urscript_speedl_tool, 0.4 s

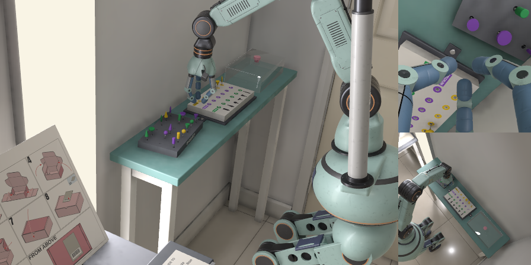R 66 781 1632, 0 100 1, -91 0 41, 20, tips 0 -18 147, 15 9 147, -16 9 147. Base. Camera 872, 4 49 87, 100 -9 0

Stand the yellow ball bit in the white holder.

speedl(in_tool([0.227, -0.030, 0.013, -0.01, 0.01, -0.07]), a=5)
rq_move(220)
set_thumb([0.000, 0.000, 0.000])
set_index([0.000, 0.000, 0.000])
set_middle([0.000, 0.000, 0.000])
set_base([0.000, 0.000, 0.000])
